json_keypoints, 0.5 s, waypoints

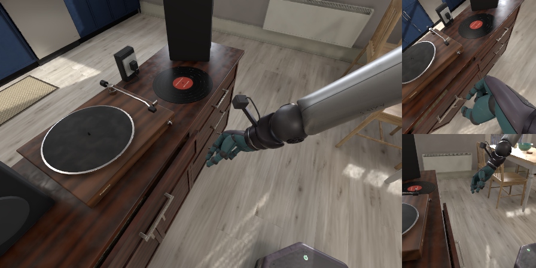R 590 -108 134, 42 64 -64, 43 -76 -48, 8, tips 15 30 124, 15 63 125, 6 43 74, -10 40 66, -22 39 60. Camera 491 164 602, 27 -57 -78, -89 -45 2
{"arm": {"points": [539.4, -184.4, 211.2, 583.8, -97.0, 140.6, 595.8, -118.2, 127.4], "thumb": [15.4, 30.5, 124.1], "index": [15.5, 63.0, 124.9], "middle": [6.1, 43.4, 74.4], "ring": [-9.6, 40.0, 66.3], "little": [-21.5, 38.9, 59.7]}}

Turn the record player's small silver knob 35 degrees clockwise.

{"arm": {"points": [653.1, -217.8, 172.2, 725.2, -193.3, 78.4, 726.6, -221.2, 76.4], "thumb": [15.5, 30.3, 124.1], "index": [15.3, 63.5, 124.9], "middle": [6.0, 43.2, 74.3], "ring": [-9.7, 40.8, 65.7], "little": [-20.5, 39.0, 59.7]}}
